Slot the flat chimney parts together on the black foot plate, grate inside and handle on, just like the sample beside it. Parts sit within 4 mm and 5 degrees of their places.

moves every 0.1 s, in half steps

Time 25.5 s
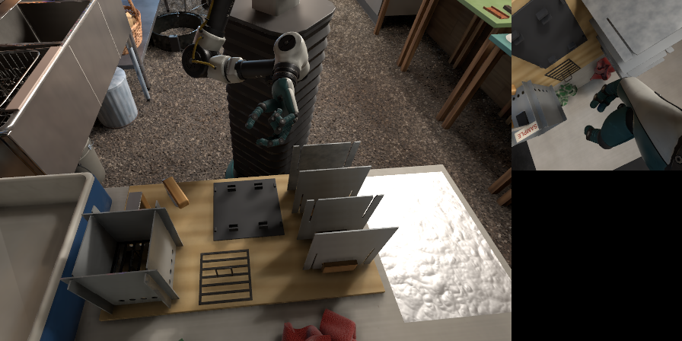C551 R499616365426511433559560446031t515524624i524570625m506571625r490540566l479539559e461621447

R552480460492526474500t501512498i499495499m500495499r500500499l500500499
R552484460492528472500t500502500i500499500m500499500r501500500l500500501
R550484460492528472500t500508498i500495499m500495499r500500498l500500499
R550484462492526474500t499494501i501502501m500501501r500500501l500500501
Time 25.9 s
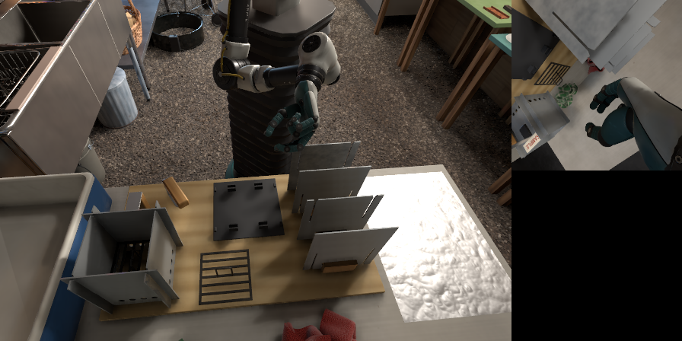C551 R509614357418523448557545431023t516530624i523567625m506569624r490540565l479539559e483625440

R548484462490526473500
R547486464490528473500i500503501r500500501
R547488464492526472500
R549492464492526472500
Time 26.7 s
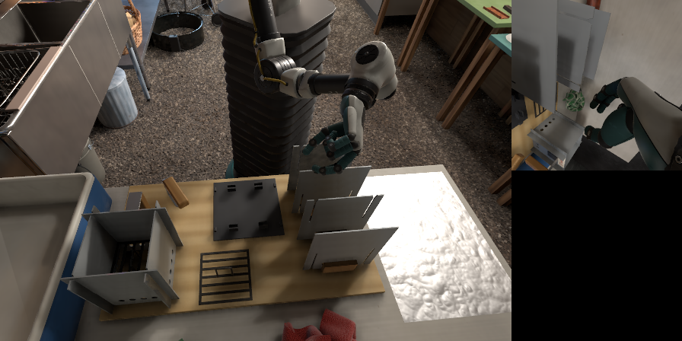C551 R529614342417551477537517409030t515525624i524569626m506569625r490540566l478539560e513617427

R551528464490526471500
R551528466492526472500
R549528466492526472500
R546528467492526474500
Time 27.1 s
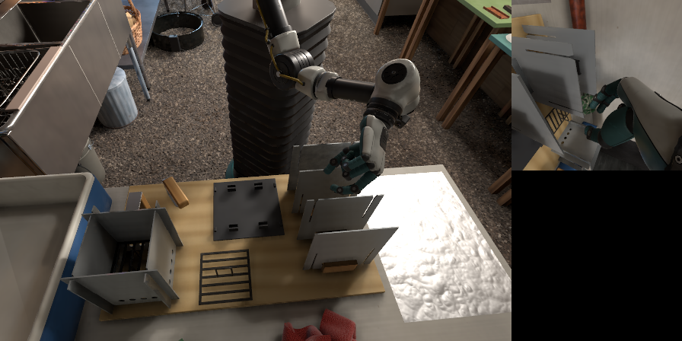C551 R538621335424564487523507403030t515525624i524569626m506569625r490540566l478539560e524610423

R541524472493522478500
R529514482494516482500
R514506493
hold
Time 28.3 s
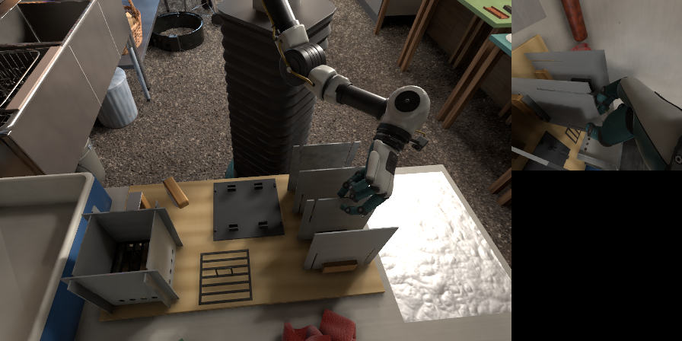C551 R546634330433574494509500400022t515529624i524565625m506566625r490540566l478539560e529606421

R499528504t501509498i499495499m500496499r500500497l501500497
R499518504t501512497i499493498m500494498
R499508504t500496501i500502501m500500501r500500501l500500501
Rr500500502l500500502
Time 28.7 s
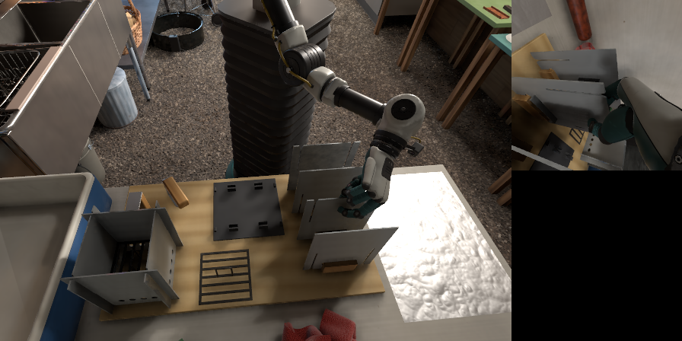C551 R546638330433574494509500400013t516535623i523562625m506563624r490540565l479539558e529607421

Rt499494502i501502501m500501501
Rt500502501i500496500m500496500
Ri500495500
Rt500505500i500495500m500496500
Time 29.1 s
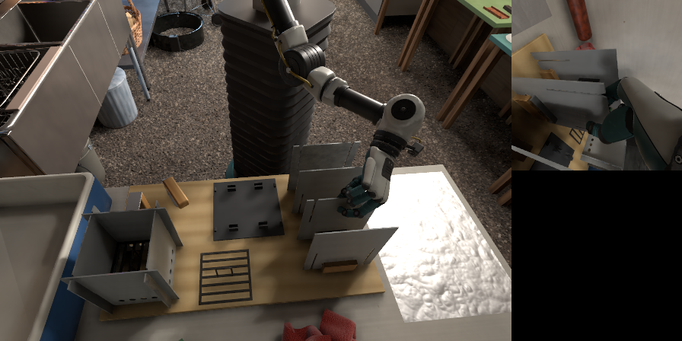C551 R546638330434574494509500400012t515533624i523560625m506561625r490540566l479539559e529607421

Rt500505500i500495500m500496500
Ri500495500m500496500
Rt500504500i500495500m500496500
Rt500504500i500495500m500496500
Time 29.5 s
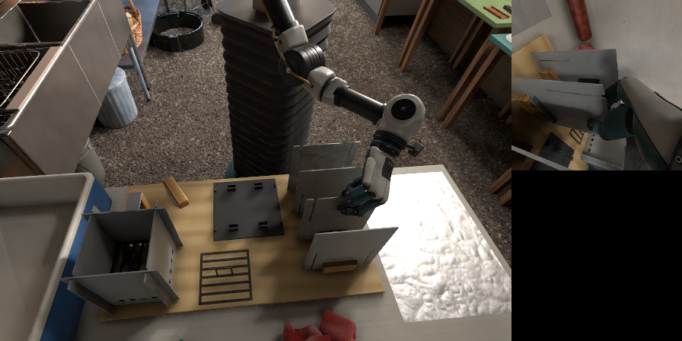C551 R546638330434574494509500400002t515538625i524554626m506556625r490540566l479539559e529607421

Rt500505500i500495500m500496500
Rt499500500i500499500m500495501
Rt500507498i499495498m500498499
Rt501516494i498491496m499495496r500500497l500500498
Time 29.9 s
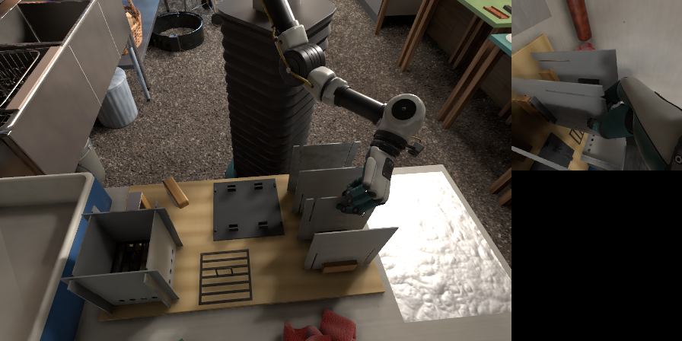C551 R546638330434574494509500400000t515539625i524553626m507553626r490540566l479539559e529607421

Rt503524489i497488495m499492494
Rr500500497l501500497
Rt502523490i496487495m499491495r500500497
Rr500500497l501501498
R499494504r500500497l500500498
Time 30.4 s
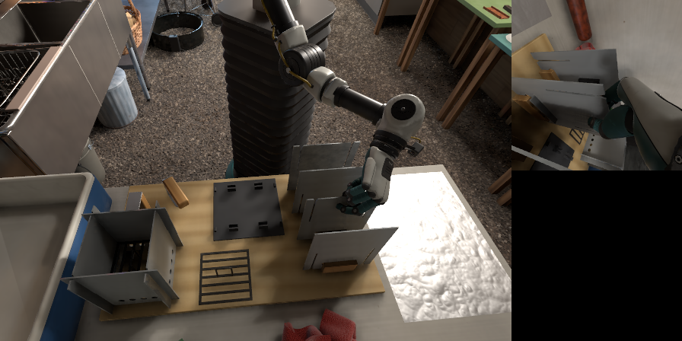C551 R546638330434575494509500400000t515541624i524552626m506553624r490540561l479540556e529607422

R497492505r500500497l500500498
hold
Ri497487494r500501498l500501498
hold
hold
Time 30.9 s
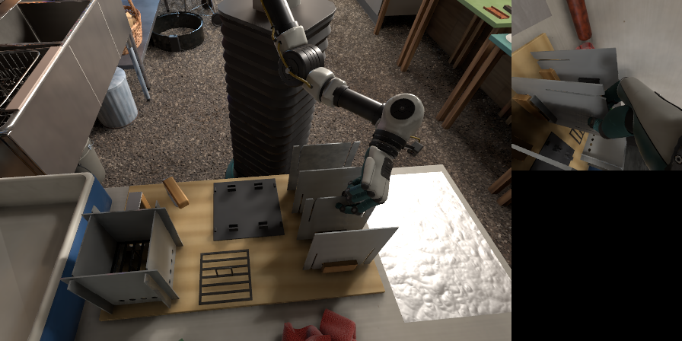C551 R546638330434575494509500400000t516541624i525552626m506553624r490541558l479541553e528607422

R501476504r499501499l500501498
R502458502
R502438502
R501434504t501522491i495486494r500501499
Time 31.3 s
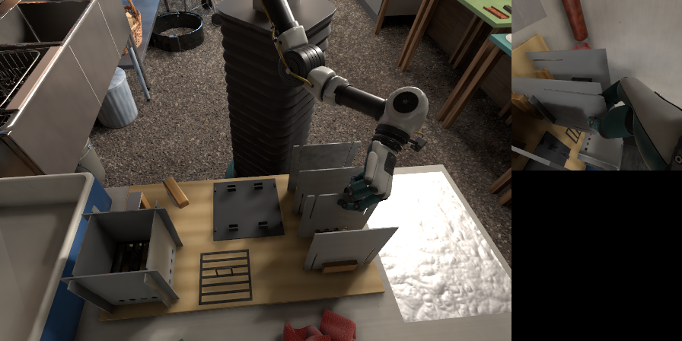C551 R546632330434575494509500400000t517541624i525553626m506553624r490542557l478541551e529607421

R501440504
R502452502
R502470502
hold
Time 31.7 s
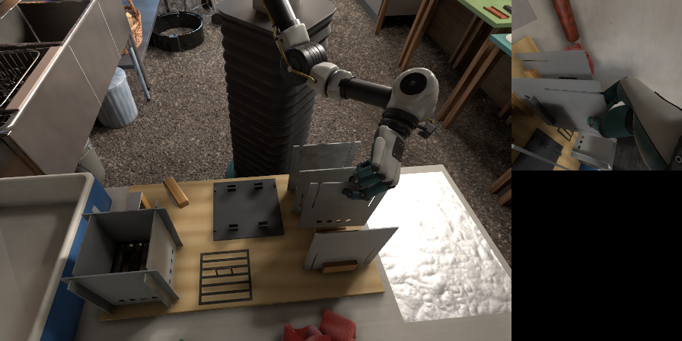C551 R546623330434575494509500400000t517541624i524553626m506553624r490542556l478542551e530605420

R499492504
hold
Rt500522490i496485494m500491496r500501499
hold
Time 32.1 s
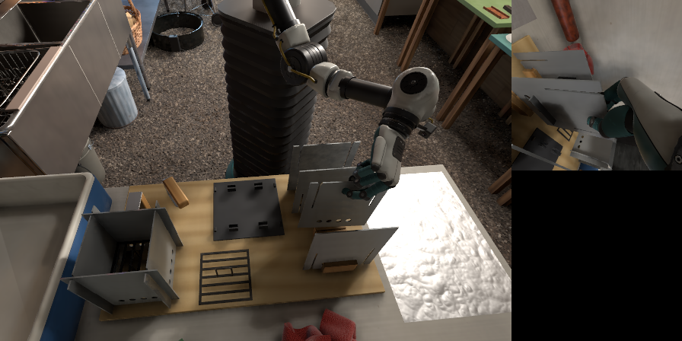C551 R546623330434574494509500400000t517541624i524553626m506553625r490542556l478542551e529605420

R497494503
R479494503501498496500
R456492504504496491500t499521491m499492496
R433494507506496491500
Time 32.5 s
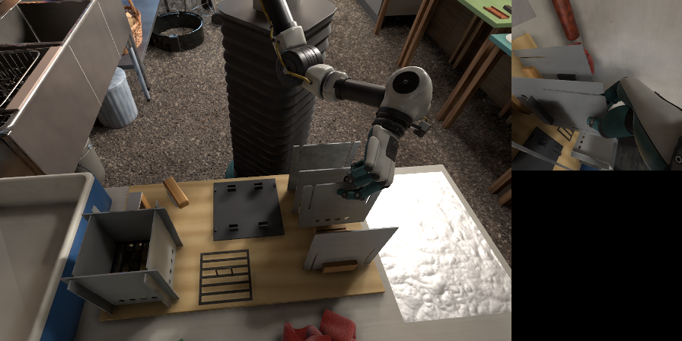C551 R542624330436576494510501401000t517541624i525553626m506553625r490543556l478542551e525607419

R416498510503498495500
R401502510503498497500
R393504513
R386504513
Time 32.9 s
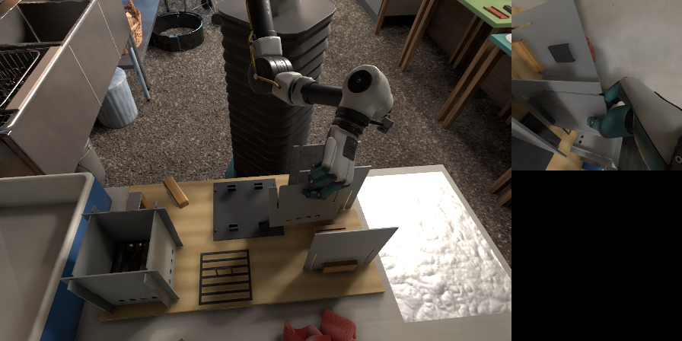C551 R525625331438579495512502401000t516541624i525552626m506553625r490543556l478542551e505613418

R388506516
R399502512
R409502512
R426500510
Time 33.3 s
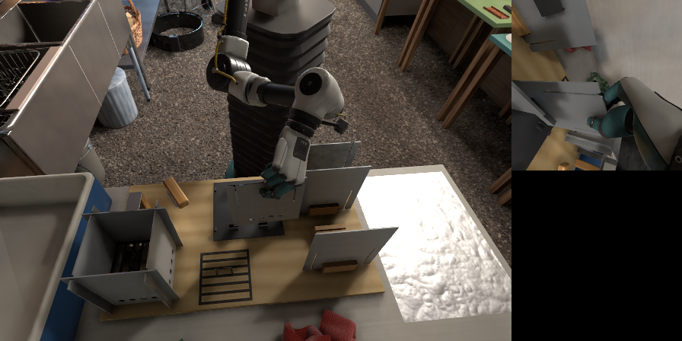C551 R501628334438579494512502401000t516541624i525553626m506553625r490543556l478542551e477611418

R445498508
R470496506
R491494504
hold
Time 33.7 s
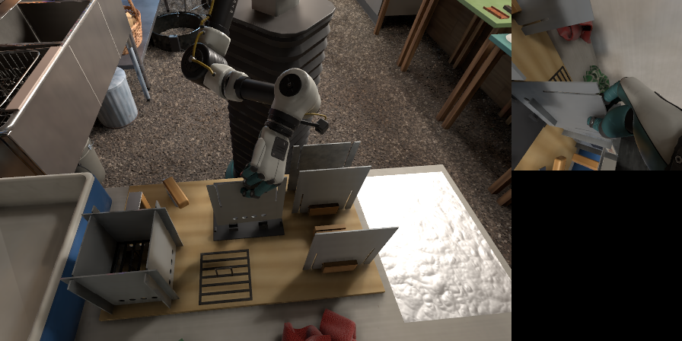C551 R493628335438579495512503401000t516541624i525552626m506553625r490543556l478542551e465605417

hold
hold
R502496502
R502498500500502500500
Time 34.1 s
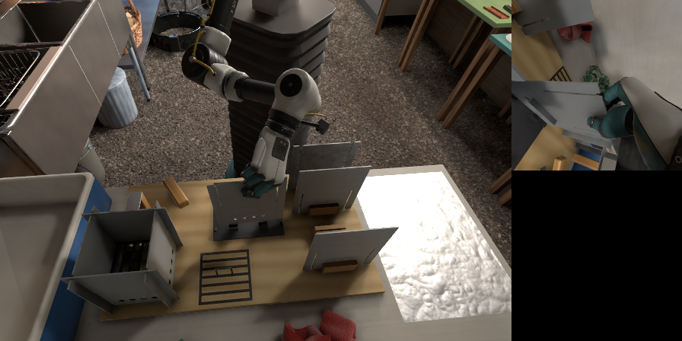C551 R493628335438579495512503401000t516541624i525552626m506553625r490543556l478542551e465605417

R504500501
R504500501
R504500501500502502500
R504500501
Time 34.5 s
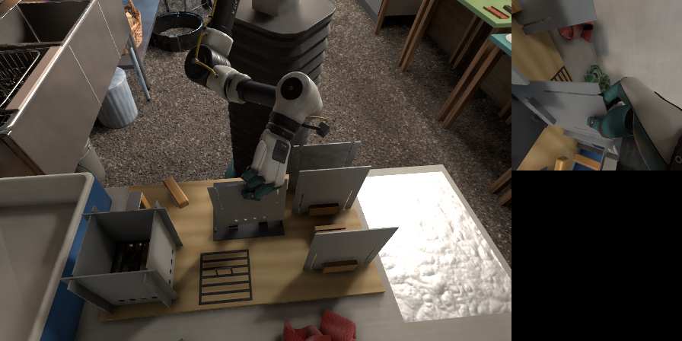C551 R493630334438578496510503401000t516541624i525552626m506553625r490543556l478542551e467607418

R503504503
R502506502
R502510502
R502508502
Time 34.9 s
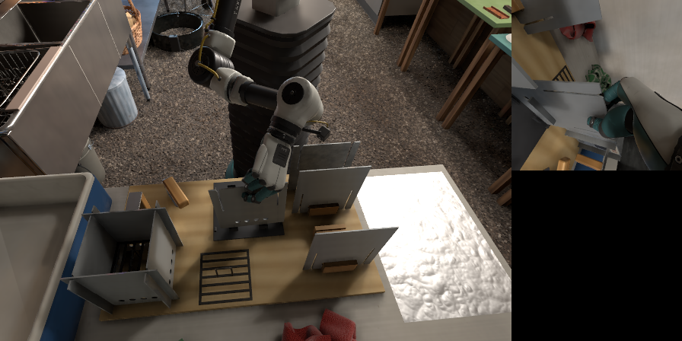C551 R494632334438578496510503401000t516541624i525552626m506553625r490543556l478542551e469608419

R502502502t498520491i495485493
hold
hold
R495496503500500498500
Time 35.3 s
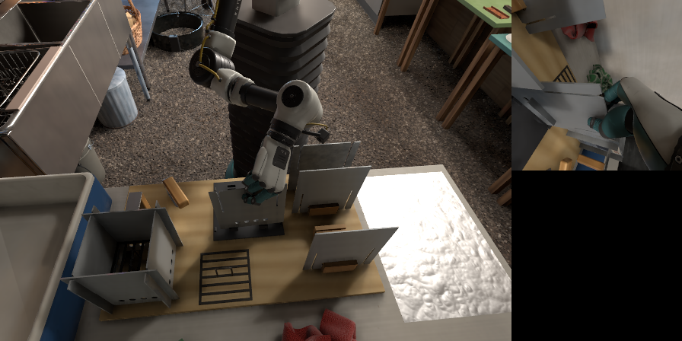C551 R494634334438578496510503401000t515540624i523552626m506553625r490543556l478542551e469609419

R487498501
R484498498502500498500i497487494m500493496
R484494498
R490494498502500500500
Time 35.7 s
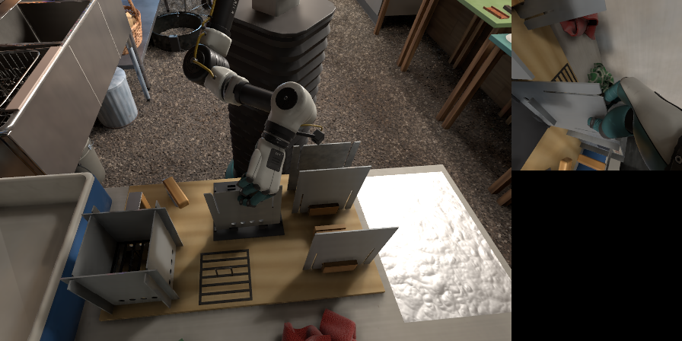C551 R491634334438579497510504401000t515540624i523552626m506553625r490543556l478542551e465606418

R500498500502498502500
R508500500501498504500
R515500499503500507500
R515500497503500507500
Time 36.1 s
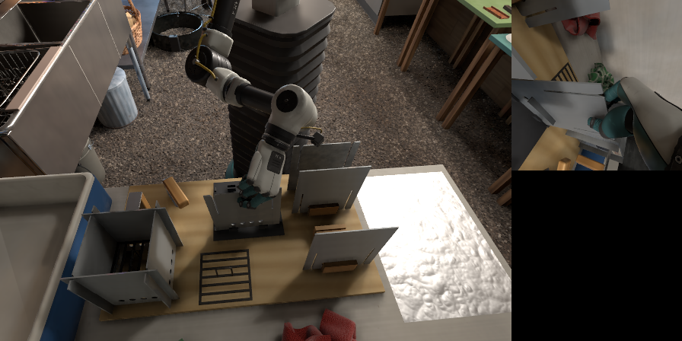C551 R491635333437578497511505401000t515540624i523552626m507553625r490543556l478542551e468608419

R513500497505500505500
hold
hold
hold
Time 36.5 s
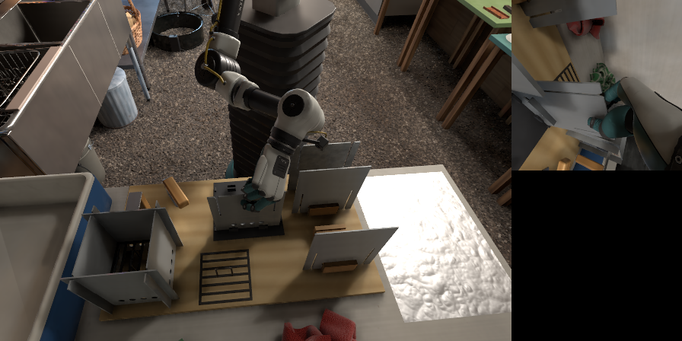C551 R493636332435576500510508401000t515540624i523552626m507553625r490543556l478542551e473610418

R500496502t499516494i498490496m499495498
Rt500505498i499496499m500498499
Rt500499500i500501500m500501500
Rt500497500i500504500m500503500
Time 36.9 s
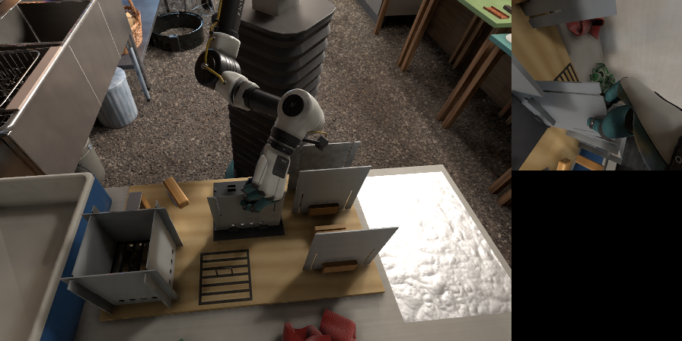C551 R493636332435576499510508401000t516539625i523553626m507554625r490543556l478542551e473610418

Rt499496500i500506500m500505500
Rt499486499i500515499m500513499r500498504l500499503
Rt500489500m500512500
Ri500508500m500508501r500498507l501498506
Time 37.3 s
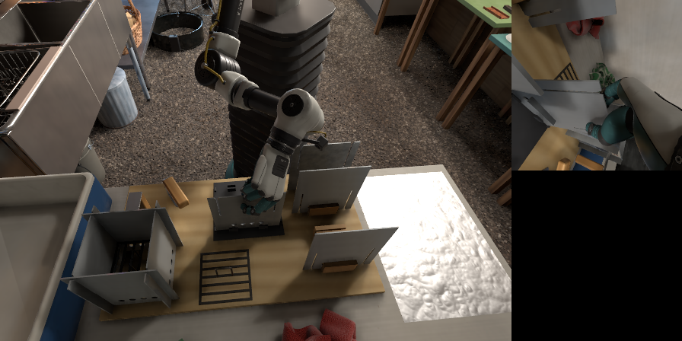C551 R492636332435576499510508401022t515528624i523566625m507565624r490541559l478541553e473610418

Rl500499503
Ri501499500m499500500r500500504
Rr500500502l500500502
Rr500500502
Rr500500502
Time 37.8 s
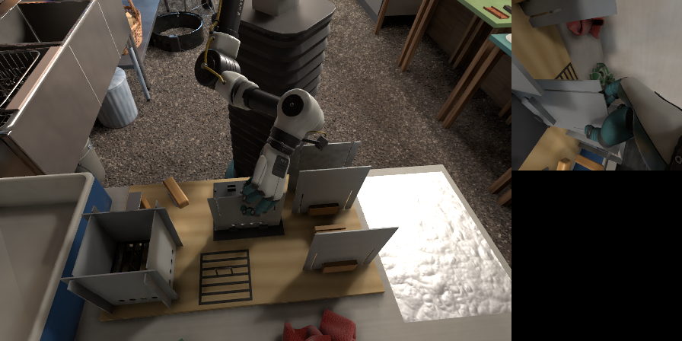C551 R492636332435576499510508401026t515526624i524567625m506567625r490540565l478539558e473610418

Rl501500502
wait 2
R502470502
R503444503500498500500
R515432499498488500500
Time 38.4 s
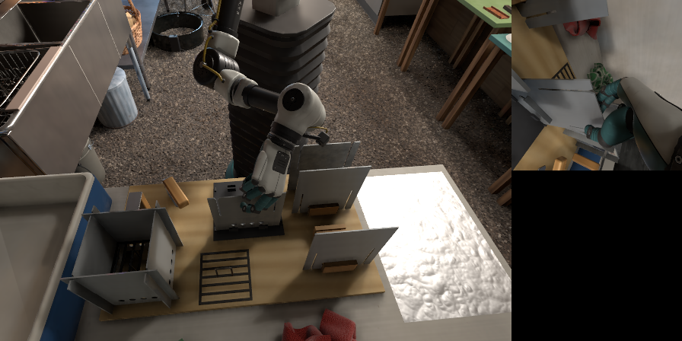C551 R493631332435576499511508401026t515526624i524567625m506567625r490541566l479539559e471608417

R529440498498478500500t500498500i500502500m500502500
R542456495498468500500
R548468495497464497500
R550478495497462497500
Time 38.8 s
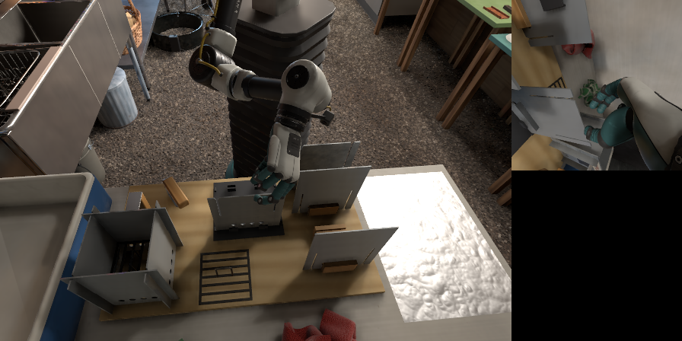C551 R500622330437576485531506405030t515524625i524569625m506569625r490541566l479539559e470605415

R550480495497460497500
R549480493497460497500
R549480493497460497500
R549480493496462499500
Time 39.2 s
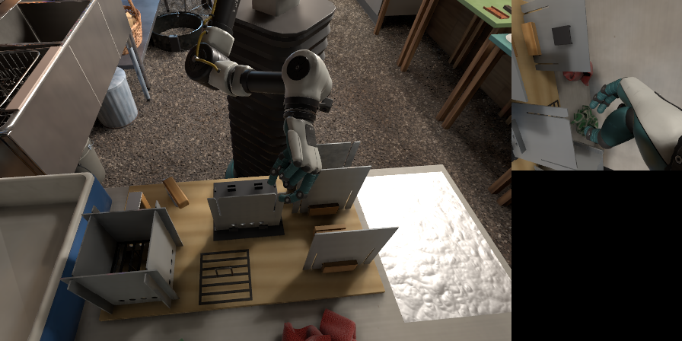C551 R510619328445576466556503417030t515524625i524569625m506569625r490541566l479539559e467604415

R550480495496460499500
R551480493497460497500
R549480493498460498500
R547480492498462498500
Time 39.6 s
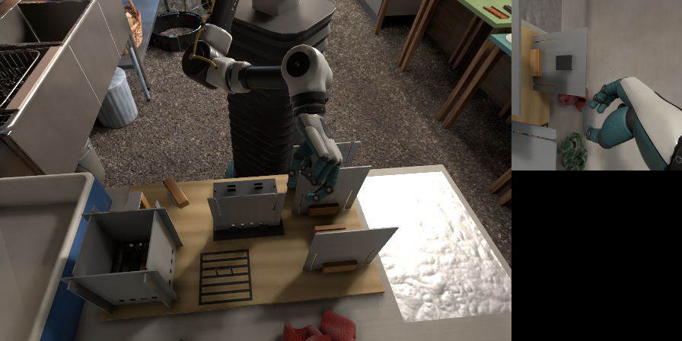C551 R521615325457576451577502436030t515524625i524569625m506569625r490541566l479539559e466602413

R547480492497460497500
R549480493497460497500
R547480492497460497500
R547480490497462497500
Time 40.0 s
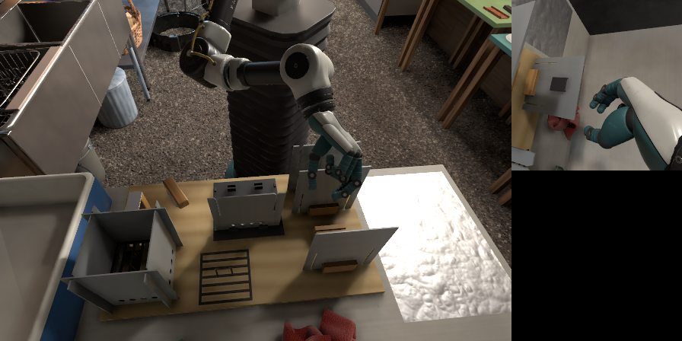C551 R530612323471575441590500456030t515524625i524569625m506569625r490541566l479539559e466599411

R547480490497462497500
R549480491497460497500
R547480492497460497500
R545480492497460497500
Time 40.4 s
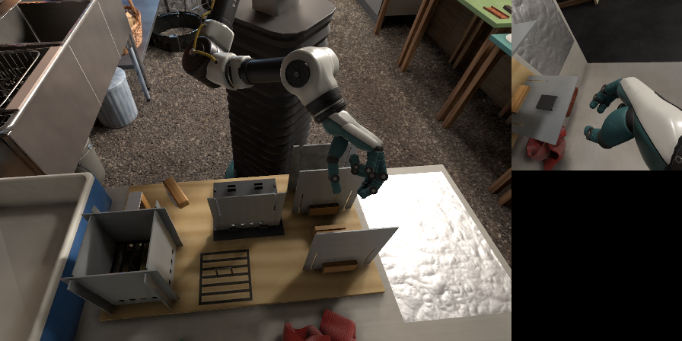C551 R541608320493574433599497486030t515524625i524569625m506569625r490541566l479539559e469597408

R540482495498460498500
R532488505498460498500
R521496517497460497500
R506506530497460497500
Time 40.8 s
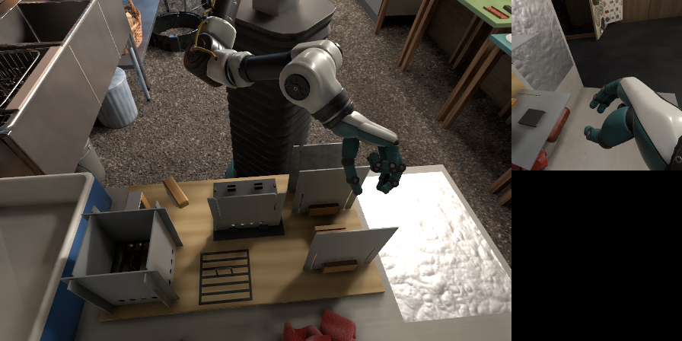C551 R548606320510573432599496510030t515524625i524569625m506569625r490541566l479539559e469594405

R495510540497460497500
R489512547497460497500
R487514548498460498500
R489516547498460498500
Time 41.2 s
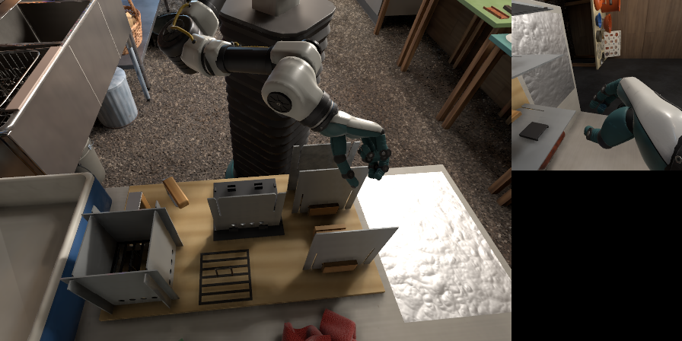C551 R548610329532571437591495541030t515524625i524569625m506569625r490541566l479539559e457583405

R490516545498460500500
R490518545498460500500
R489516547498460500500
R489516547498460498500
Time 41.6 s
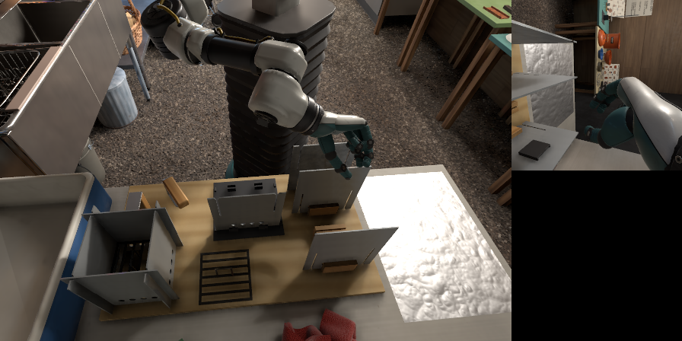C551 R546613338549569447577495564030t515524625i524569625m506569625r490541566l479539559e451574404

R489514547498460498500
R490516545498460498500
R490516545498460500500
R492516543498460500500
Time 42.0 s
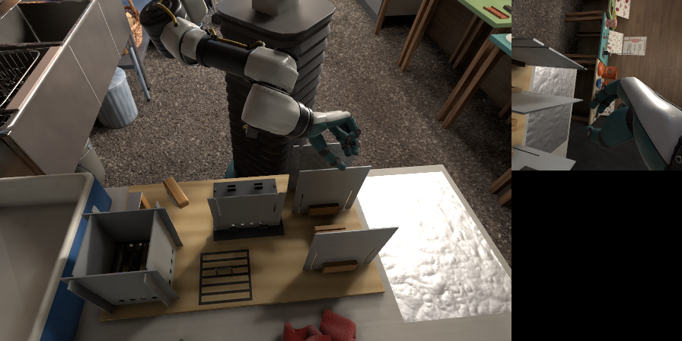C551 R545617347563567461556496583030t515524625i524569625m506569625r490541566l479539559e452574404

R492516543498460500500
R492516543496460499500
R492516543496460499500
R492516543498460500500
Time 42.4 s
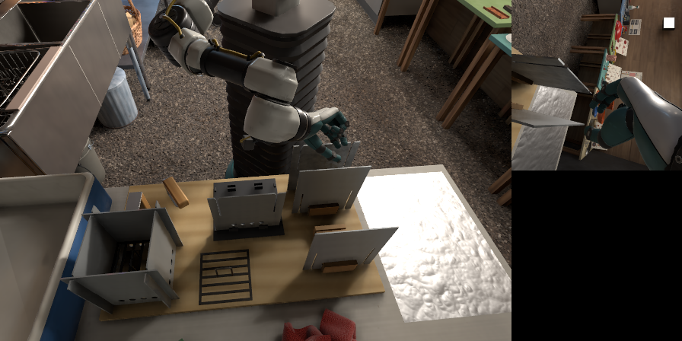C551 R543621356572566479530498595030t515524625i524569625m506569625r490541566l479539559e455580404

R492516543498462500500
R492514543498462500500
R493514541498462500500
R496512536498468500500
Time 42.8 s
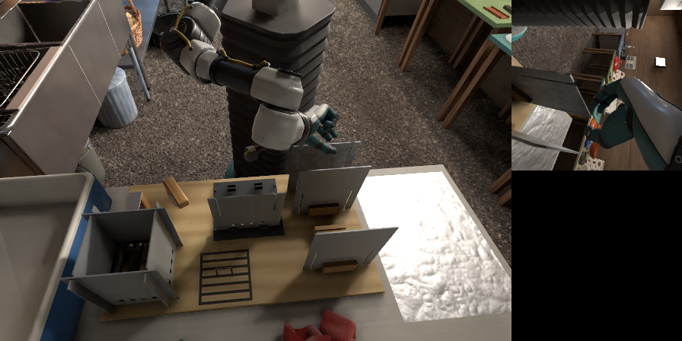C551 R542624364576565496506499600030t515524625i524569625m506569625r490541566l479539559e460586405

R496510528498474500500
R498504516
R500500508500494500500
hold
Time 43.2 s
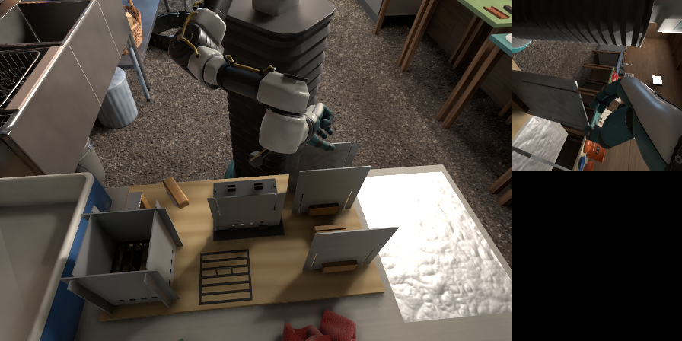C551 R541626369576564507491500600030t515524625i524569625m506569625r490541566l479539559e463589405

R500496502
hold
hold
R502514502t500504500i500496500m500496500
R503532505t500507499i499497500m500498500
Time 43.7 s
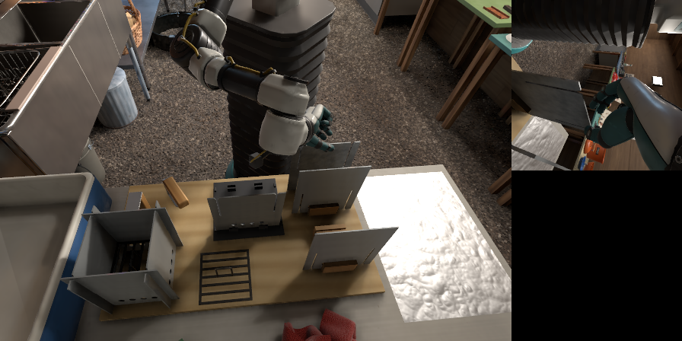C551 R541628369576564507491500600026t515526625i524567625m506567625r490541566l479539559e464589405

R503542505t500503500i500497500m500497500
R502540502498502500500t500507498i499497499m500497499r500500499
R502534502t500499500i501500500m501500500r500499500
R499528504i500500501m500500501
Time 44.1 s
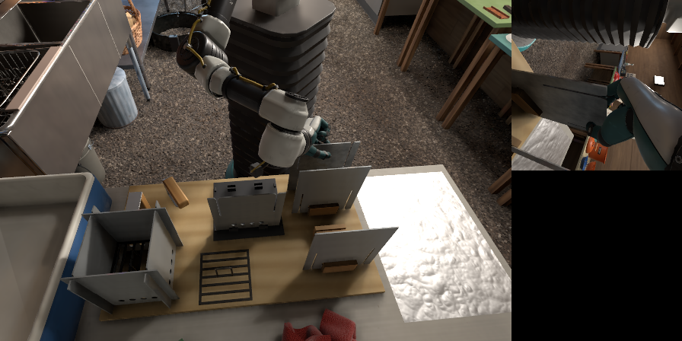C551 R541636369577564506492500600020t515530624i524565625m506565625r490540566l479539559e466594407

R499514504i500501501r500500501
hold
R502498502
Rt500504500i500493499m500494499
hold
